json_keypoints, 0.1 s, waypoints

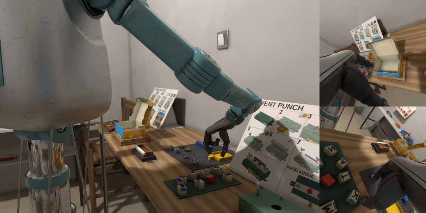R 320 -476 82, 0 0 -100, 28 96 0, 21, tips 15 21 124, 15 71 125, 6 44 74. L 404 68 342, 0 0 -100, -100 0 0, 96, tips 15 12 123, 21 -106 124, 4 -106 125. Base. Camera -504 -581 370, 92 36 -14, 36 -93 -2
{"right": {"points": [320.0, -476.5, 202.1, 314.7, -496.0, 82.0, 326.0, -456.4, 82.2], "thumb": [15.2, 21.2, 123.7], "index": [15.4, 70.8, 124.8], "middle": [6.2, 43.8, 73.9]}, "left": {"points": [403.8, 68.0, 461.6, 345.9, 68.0, 341.6, 461.9, 68.1, 341.6], "thumb": [15.2, 12.0, 123.1], "index": [21.2, -105.7, 124.2], "middle": [4.1, -106.2, 125.3]}, "base": [0.0, 0.0, 0.000]}

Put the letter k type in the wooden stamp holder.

{"right": {"points": [311.9, -483.3, 181.1, 306.7, -504.8, 61.1, 315.9, -461.8, 61.1], "thumb": [15.3, 19.3, 123.9], "index": [15.2, 73.8, 125.3], "middle": [6.1, 44.1, 74.0]}, "left": {"points": [404.0, 68.2, 461.6, 346.0, 68.2, 341.6, 462.0, 68.2, 341.5]}, "base": [0.1, 0.1, -0.001]}
